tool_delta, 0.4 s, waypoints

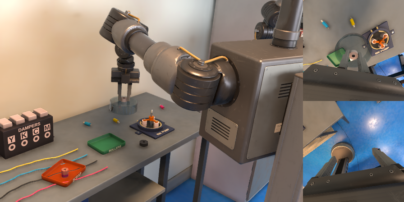R 479 451 1414, 0 100 0, 87 0 50, 110. L -71 545 1347, 0 100 0, 99 0 10, 25. Base. Camera 700, 3 38 93, 100 -8 0

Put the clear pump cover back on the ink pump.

R500500500 L530598504500500501494
